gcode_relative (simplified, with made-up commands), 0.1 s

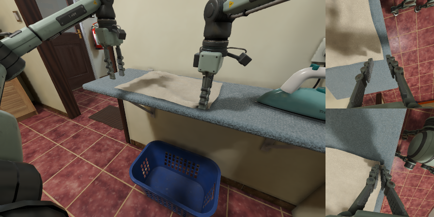R 528 144 879, 0 0 -100, -100 -8 0, 6. L 488 515 931, 0 0 -100, -100 -7 0, 40. Camera 142 49 1090, 71 47 -53, 55 -83 0

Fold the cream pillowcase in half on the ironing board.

T1 G91 G1 X0.0 Y0.0 Z0.0 A0.0 B0.0 C0.0 S7.0
T2 G91 G1 X-0.1 Y-0.5 Z-2.2
